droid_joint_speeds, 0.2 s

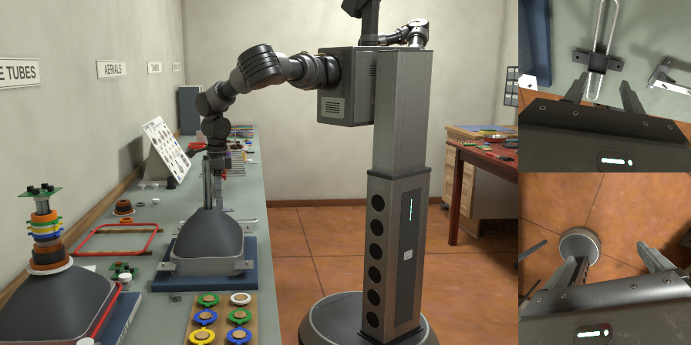R joints 136 53 -128 132 -73 19 156, 396 -358 313, 0 0 -100, 11 -99 0, 110. L joints 79 123 -107 120 -64 -8 -36, 95 619 119, 0 0 -100, 87 -50 0, 58. Torso joints 758. Base. Camera -1158 1313 516, 80 -55 -23, -57 -82 -2

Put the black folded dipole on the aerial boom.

[0.01, 0.02, 0.00, 0.01, -0.01, 0.00, -0.01, 0.00, 0.13, -0.02, -0.53, -0.26, 0.41, -0.11, -0.28, 0.48, 0.000, 0.000, 0.000, 0.00]
